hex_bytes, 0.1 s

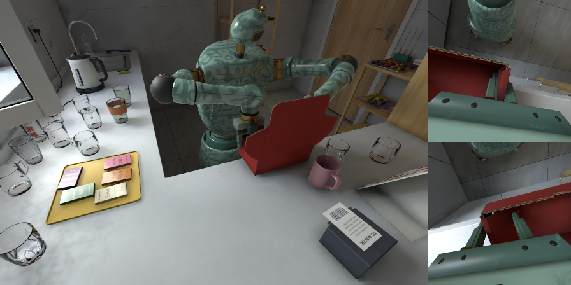R 130 513 652, 3 100 1, 95 -3 32, 55. L 332 543 727, -11 94 32, 95 0 33, 9. Base. Camera 1369, 0 61 79, 100 1 0

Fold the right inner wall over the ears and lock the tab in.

80080080080080080080A800800800800800800FEC800800800
